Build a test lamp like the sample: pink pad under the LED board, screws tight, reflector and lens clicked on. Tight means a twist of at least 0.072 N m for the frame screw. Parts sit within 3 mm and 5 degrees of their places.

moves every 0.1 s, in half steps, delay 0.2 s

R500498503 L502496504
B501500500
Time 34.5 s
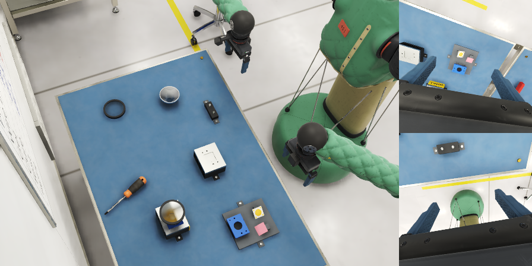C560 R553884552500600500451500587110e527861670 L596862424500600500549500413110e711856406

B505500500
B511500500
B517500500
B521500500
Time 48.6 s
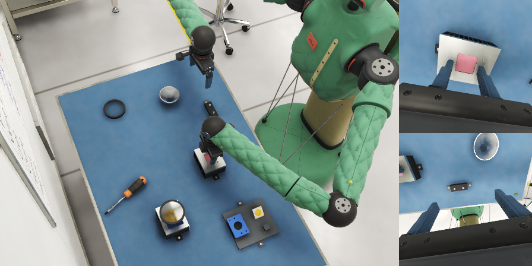C560 R518884532500600500451500587110e492861651 L530927467500600500541500409047e635875397

L551476446512546510500
L565492429515556513500
L569502422515562516500e618506472
L568506424514562514500
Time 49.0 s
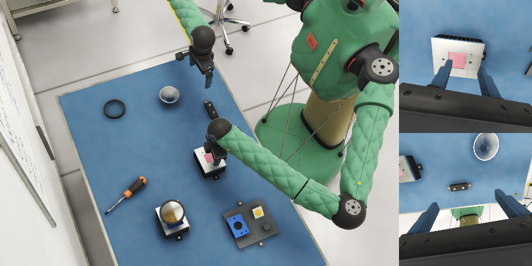C560 R518884532500600500451500587110e492861650 L535921462497600504525505403050e645873393

L565508427513560516500
L568510426512562520500
L566512428509560523500
L568514426509560526500
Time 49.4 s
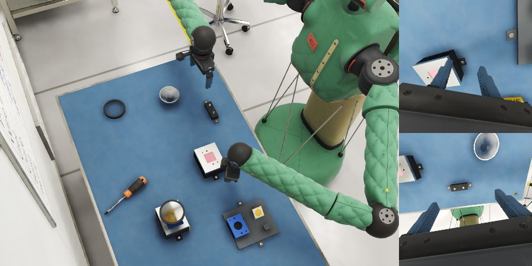C560 R518884532500600500451500587110e492861651 L549922445491598517481515403050e670874388

L565514429509558526500e598500505
L568516426508560528500e593496508
L566514428508560528500e582492509
L565516429506558526500
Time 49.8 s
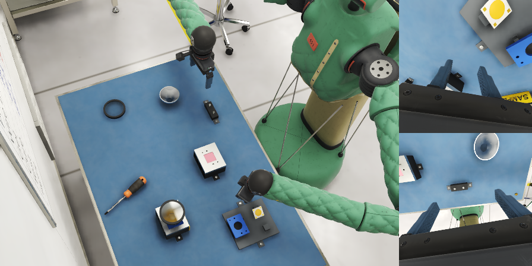C560 R519884532500600500451500587110e492861651 L564926428483593531436514424050e700874388

L557514439506550524500
L541520458504536517500
L522526477502520510500
L507518495500508503500
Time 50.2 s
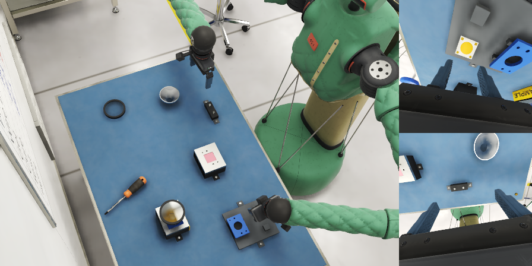C560 R519884532500600500451500587110e492862651 L575929415481589542413504451050e712873390

L503506500
L500498503500500500500
hold
L500498503
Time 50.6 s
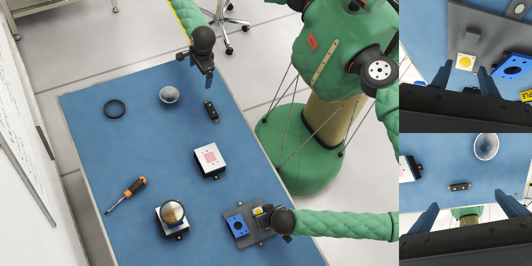C560 R518884532500600500451500587110e492862651 L578933412481587545408501460050e715874390

L499508510
L496522517
L494524519
L496518515
L498506509
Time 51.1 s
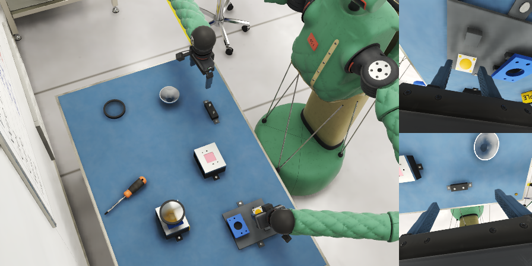C560 R519884532500600500451500587110e492862651 L577936413481587545409501460050e714874390

L499500504
hold
L502496501500500500485
hold
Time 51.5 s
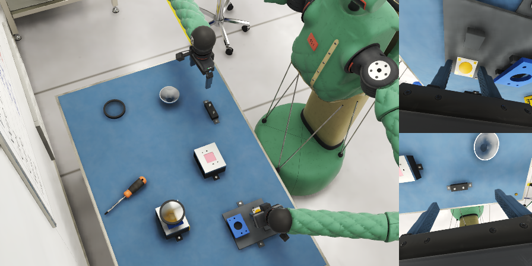C560 R518884532500600500451500587110e492862651 L577939415481587545409501460050e713876390

hold
L500496503
hold
hold
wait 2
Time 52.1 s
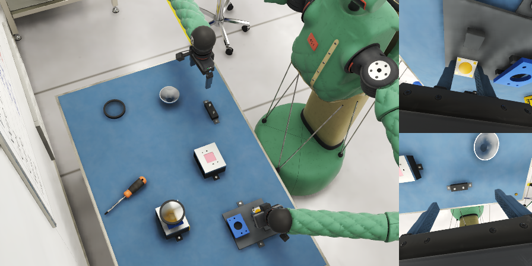C560 R518884532500600500451500587110e492862651 L577938415481587545409501460037e713876390

L500496503
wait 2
L498474506
L492452512497500500500
L476446532491500498500
L456456555487500494500
L441466570482500493500e407508486
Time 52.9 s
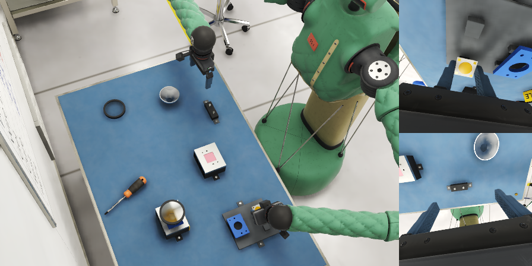C560 R518884532500600500451500587110e492862651 L575933416481588544409500459037e713875390

L434472578481500492500e393506488
L435474576481500492500
L434474578481500492500
L435476576479500490500
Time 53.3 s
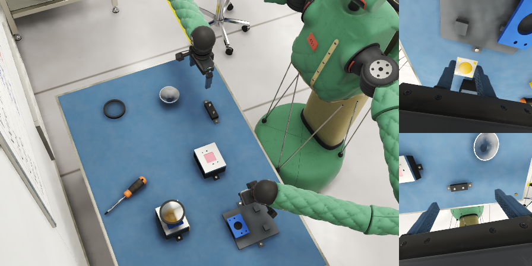C560 R518884532500600500451500587110e492862651 L563927430486593533409501459037e698875388

L435478576479500490500
L434482578480500493500e368496511
L434484578480500493500
L434486578481500492500
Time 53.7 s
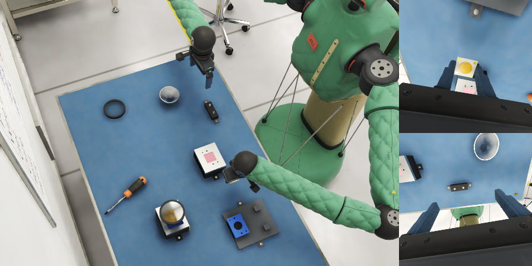C560 R518884532500600500451500587110e492861651 L550923445492598520409501459037e674877388

L437492578481500492500
L441504573482500493500
L448516561484500494500
L469528537490500497500
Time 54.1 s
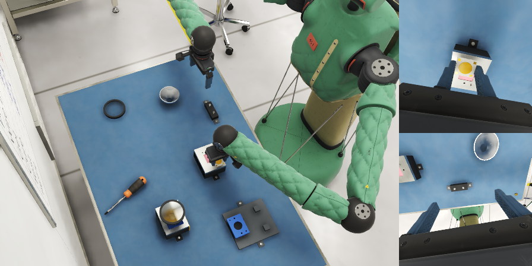C560 R518884532500600500451500587110e492861650 L536921461498600506409500459037e649875392

L490534515e470514514
L502524501
hold
hold
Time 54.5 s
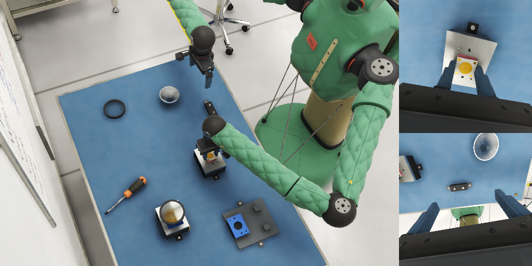C560 R518884532500600500451500587110e492861651 L531928468500600500409500459037e635876397

hold
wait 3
L503498500
hold
hold
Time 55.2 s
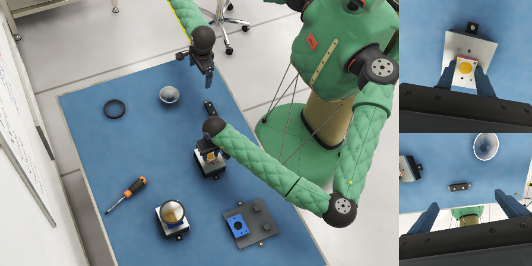C560 R518884532500600500451500587110e492861651 L531928468500600500409500459037e635877397

hold
L502500501
L502502501
L502502501
L502500501
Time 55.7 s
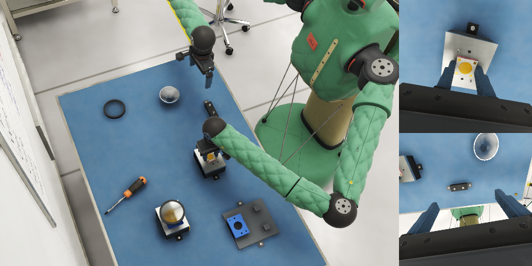C560 R518884532500600500451500587110e492861651 L531929467500600500409500459037e635877397

hold
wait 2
L503498500500500500509
hold
hold
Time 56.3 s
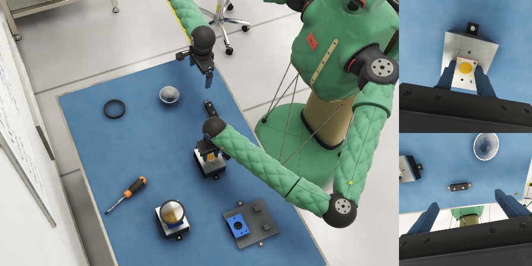C560 R518884532500600500451500587110e492861651 L531929467500600500409500459037e635877397

hold
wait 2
L503474497
L506454490500500500529
L519454459
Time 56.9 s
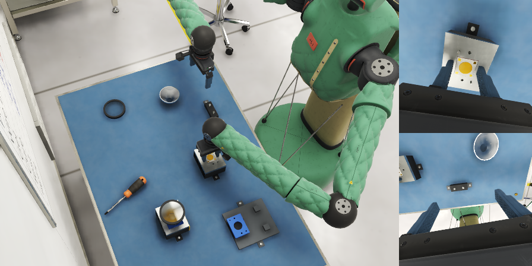C560 R518884532500600500451500587110e492861651 L531929467500600500409500459046e636877397

L532472425
L540488403e570488476
L543496397
L543502397
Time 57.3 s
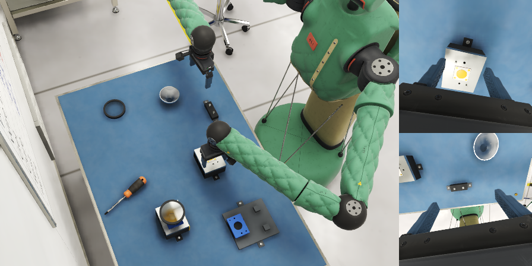C560 R518884532500600500451500587110e492861651 L536922454500600500409500459075e646873393

L540504400
L543510397
L540514403
L543516400e559498492
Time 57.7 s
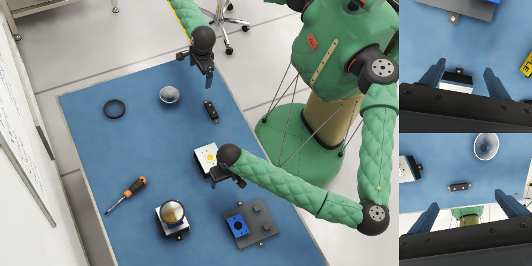C560 R518884532500600500451500587110e492861651 L543923435500600501409500459075e659872389

L540518403
L538518406
L535518412
L530512431
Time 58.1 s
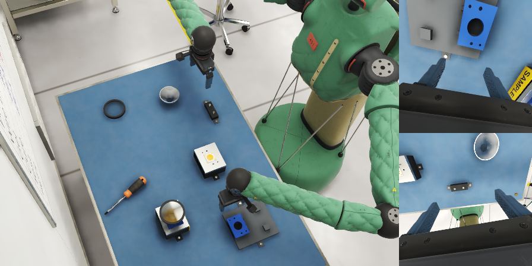C560 R519884532500600500451500587110e492861651 L551927415500600501409500459075e674872387

L520508452
L511502475
hold
hold
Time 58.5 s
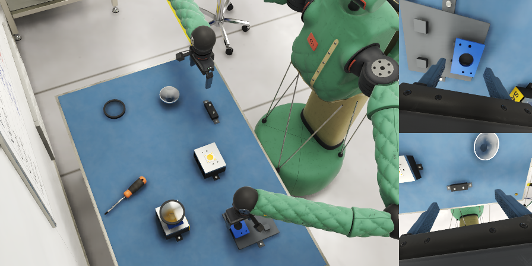C560 R518884532500600500451500587110e492861651 L556930401500600501409500459075e682872387

hold
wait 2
L500496506
hold
L499496504
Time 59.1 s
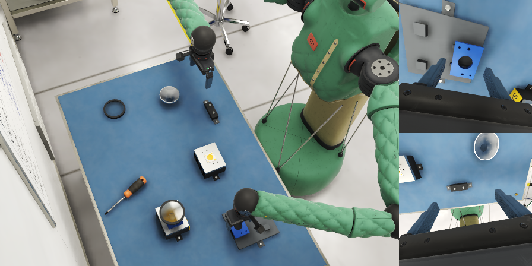C560 R518884532500600500451500587110e492861651 L557930400500600500409500459075e683872387

hold
hold
L502512501
L502528501e486510501
